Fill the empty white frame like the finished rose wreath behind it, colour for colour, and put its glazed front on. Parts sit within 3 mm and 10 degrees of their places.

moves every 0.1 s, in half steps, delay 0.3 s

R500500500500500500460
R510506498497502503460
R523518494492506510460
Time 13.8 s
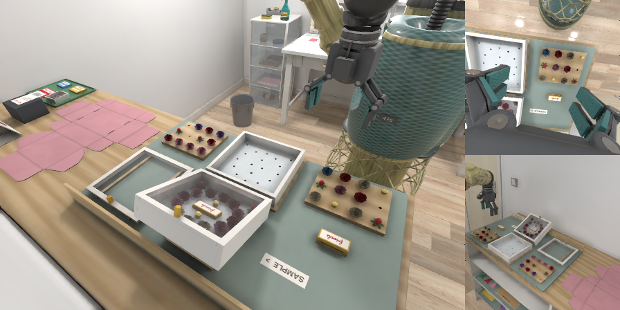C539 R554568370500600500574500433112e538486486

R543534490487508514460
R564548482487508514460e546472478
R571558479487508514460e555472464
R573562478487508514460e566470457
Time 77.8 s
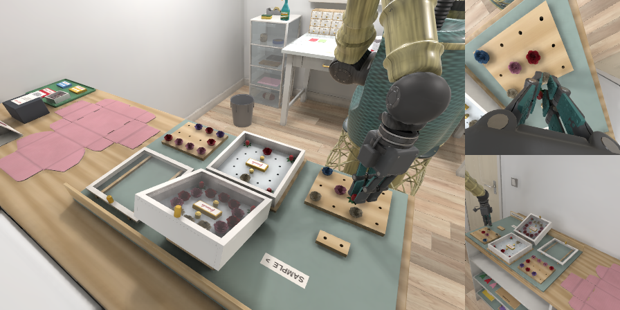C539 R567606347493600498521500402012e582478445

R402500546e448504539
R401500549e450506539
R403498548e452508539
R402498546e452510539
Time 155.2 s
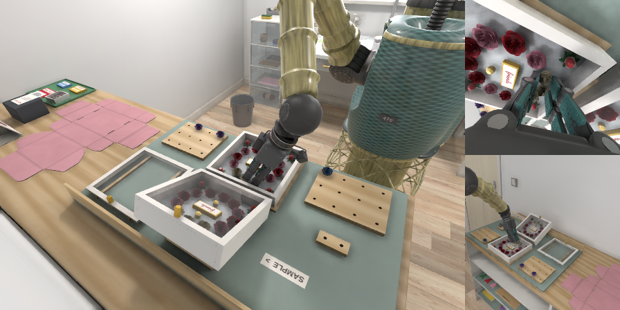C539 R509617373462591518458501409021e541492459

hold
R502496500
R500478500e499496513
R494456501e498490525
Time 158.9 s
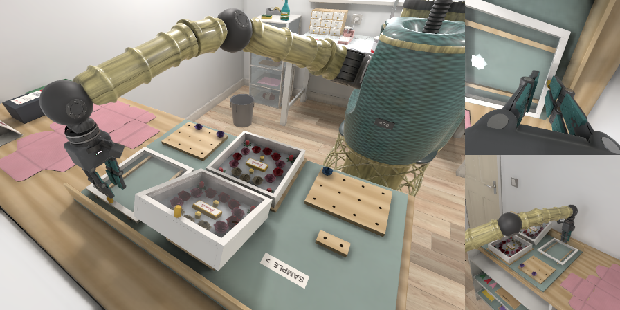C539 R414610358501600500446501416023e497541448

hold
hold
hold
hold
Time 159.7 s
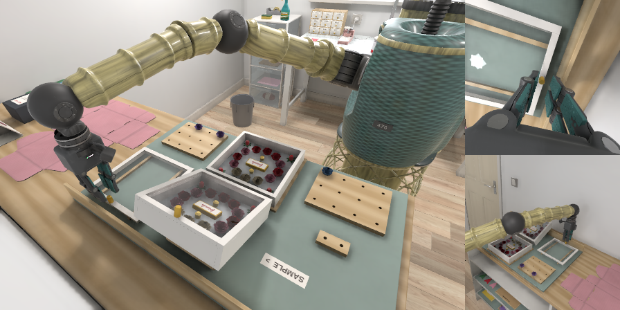C539 R412609356501600500446501416023e493542444

R502526501
R503550503
R501546504
R500522502
R502504500
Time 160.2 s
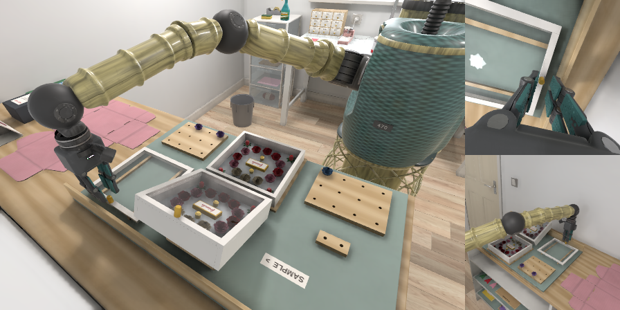C539 R413611356501600500446501416023e493542444

R501500498
R500500498500500500476
hold
R502498500
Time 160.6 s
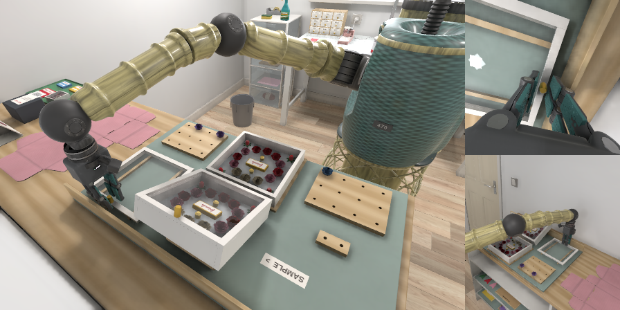C539 R413618357501600500446501416023e492544445

hold
R502494500
R502474501
R505448503
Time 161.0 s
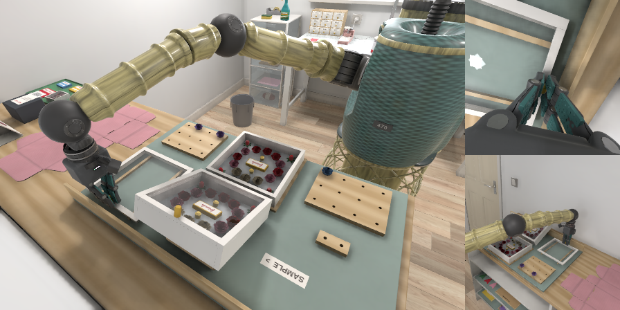C539 R412618357501600500446501416007e492544445

R514420513e508464523
R526410529
R538422553
R554444569
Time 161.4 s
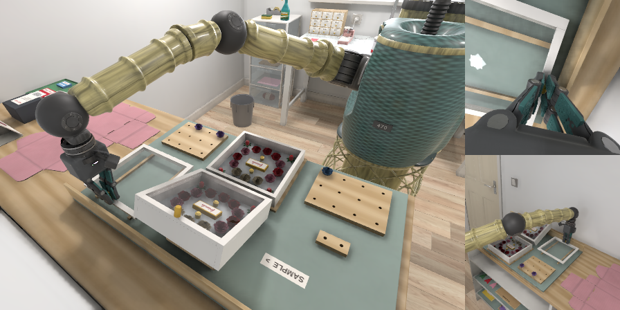C539 R413613357501600500446500416007e493541445

R565468579e509432613
R573488581e509444613
R582500566e512456600
R594504549e516460585
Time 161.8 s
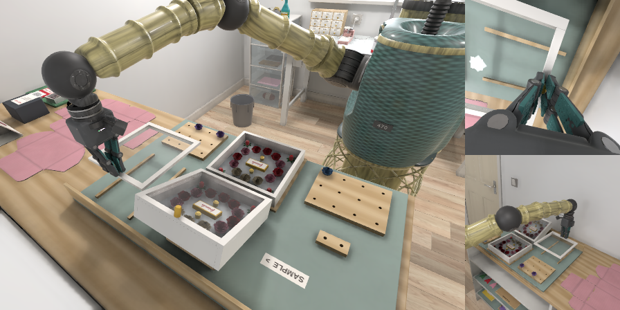C539 R421597367500600500446500416007e495526461

R604504528e521464559
R609506508e524466537
R609508490e522470515
R608508478e523470501
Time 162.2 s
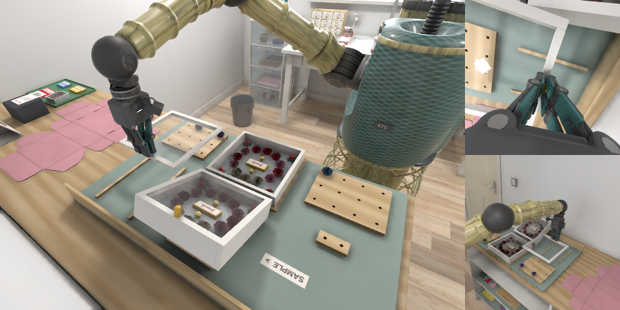C539 R438596381500600499446500416007e498515484

R606508470e522472488
R605508466e522474480
R605510464e522474474
R603510465e523476470
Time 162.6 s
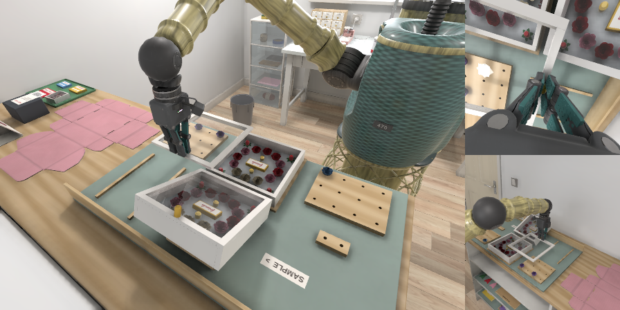C539 R462598381500600500446500416007e504508489

R601514465e523478468
R589518468e521484466
R560526477e512492472
R532528488e502502481
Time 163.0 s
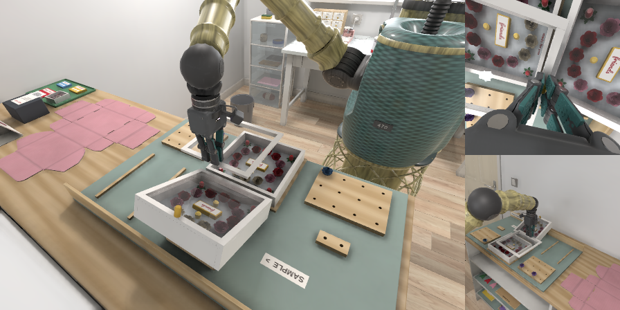C539 R484600373500600500446500416007e509502484

R511518495e496504491
R504506499e497502497
hold
hold
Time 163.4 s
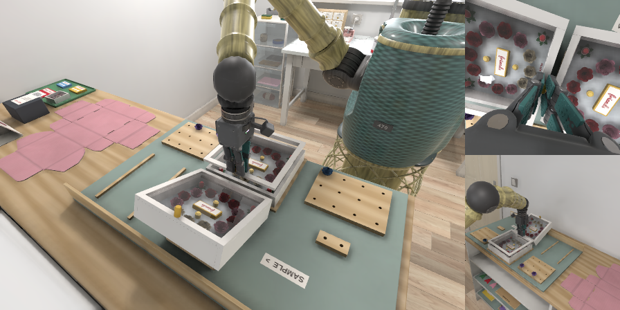C539 R498605368501600500446501416007e512499478

hold
hold
hold
R500506498502500500500
R500512498
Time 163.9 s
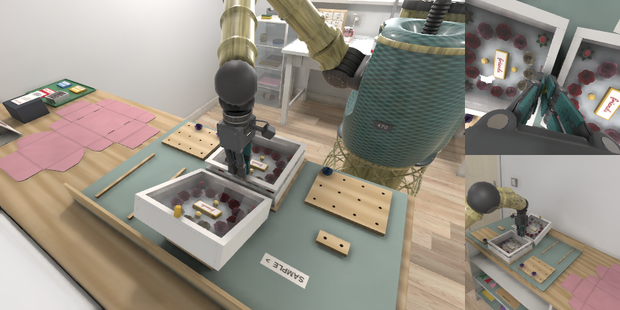C539 R498606368501600500446501416007e512500477

R500516498502500500500
R500516500
R502512500
R502508500
R500504500
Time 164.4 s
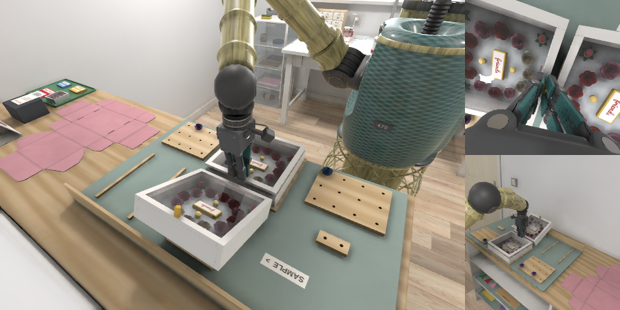C539 R498608368501600501446502416007e511500476

hold
hold
R500500500500500500512
hold
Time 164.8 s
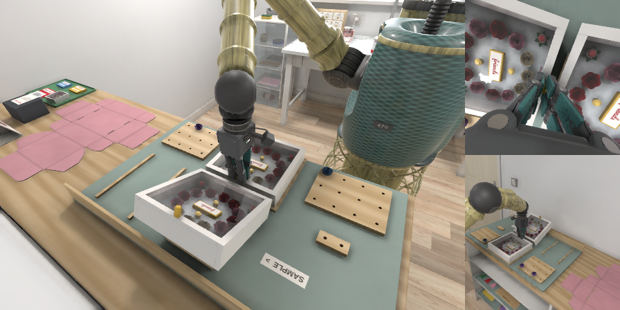C539 R498610368501600501446502416007e511501475

hold
hold
R502490500e497502505
R502474500e502498510
R503452503e511488518
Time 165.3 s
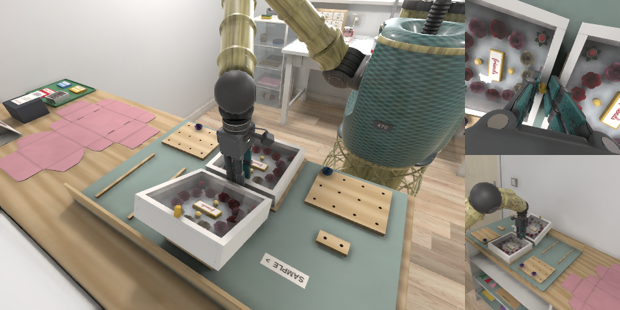C539 R498610368501600501446502416019e511501475

R508428508e517478529
R515416521e520472540
R524420537e523472552
R530432546500500500540e523474560
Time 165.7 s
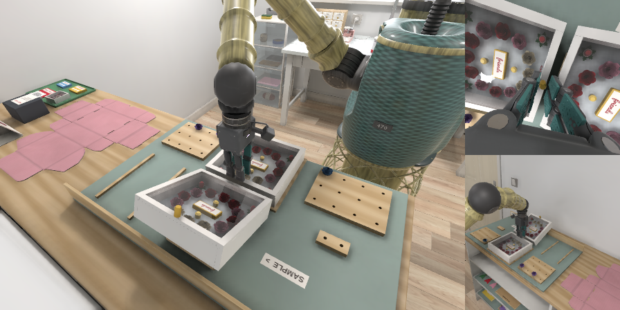C539 R498605368501600501446502416019e512500477

R533446550502500500540e521478559
R529460544502500500540e516484550
R522474532502500500525
R513488518
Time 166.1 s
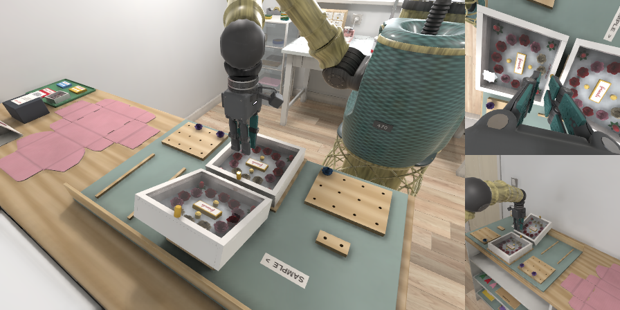C539 R503588375501600501446501416019e517494488

hold
R500500500
hold
hold
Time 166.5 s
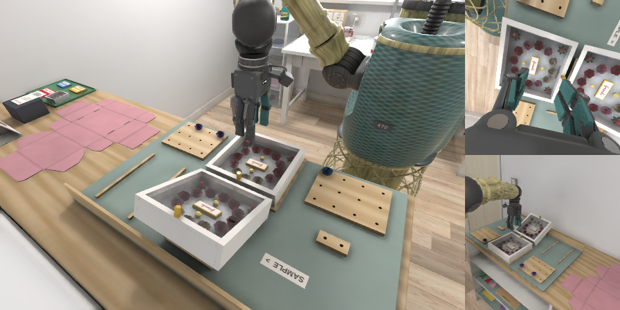C539 R508581382501600501446501416060e520491496

hold
hold
hold
hold
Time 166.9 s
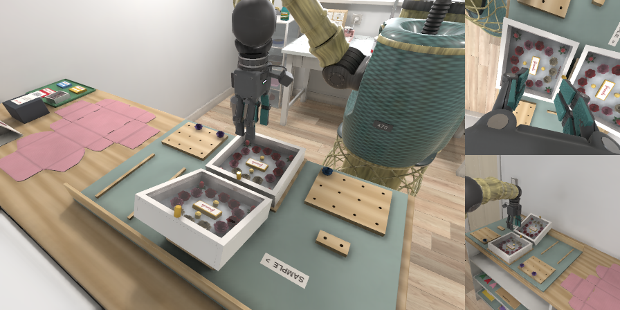C539 R508581382501600502446502416060e520491496

hold
hold
hold
hold
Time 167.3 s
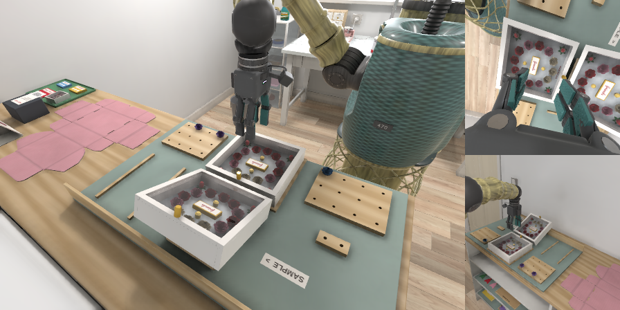C539 R508582382501600502446502416060e520491496

hold
